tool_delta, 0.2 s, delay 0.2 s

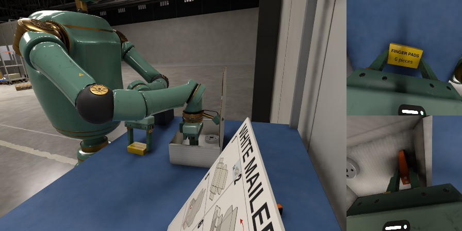R 52 350 608, 0 100 0, -29 0 -96, 25. L -156 356 694, -9 98 -15, -88 0 48, 78. Base. Camera 377, -2 33 94, 100 6 0

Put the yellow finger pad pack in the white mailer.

R499500506499500500515 L499500503500500500489 B500500500
